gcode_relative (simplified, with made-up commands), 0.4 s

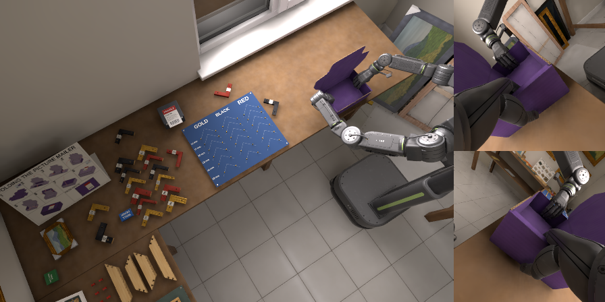R 560 -30 777, 0 6 -100, 1 100 6, 9, tips 12 28 104, 18 49 106, 3 50 104, -11 51 101, -23 51 91. L 553 218 786, 0 -3 -100, -6 100 -3, 9, tips 13 -31 105, 18 -51 106, 3 -52 106, -10 -53 102, -23 -53 92. Base. Camera 121 1124 2444, 28 -16 -95, -51 -86 -1

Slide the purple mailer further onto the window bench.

T1 G91 G1 X0.1 Y0.8 Z0.2 A0.0 B0.0 C0.0 S32.9
T1 M100 (thumb) -0.1 -10.6 0.0
T1 M100 (index) 0.0 12.0 -0.9
T1 M100 (middle) 0.0 11.3 1.1
T1 M100 (ring) 0.0 10.9 0.9
T1 M100 (little) 0.2 11.4 0.0
T2 G91 G1 X0.0 Y0.0 Z0.0 A0.0 B0.0 C0.0 S33.0
T2 M100 (thumb) -0.1 13.9 0.1
T2 M100 (index) 0.3 -10.1 0.1
T2 M100 (middle) 0.0 -10.0 0.1
T2 M100 (ring) -0.1 -10.6 0.1
T2 M100 (little) 0.1 -10.1 0.0
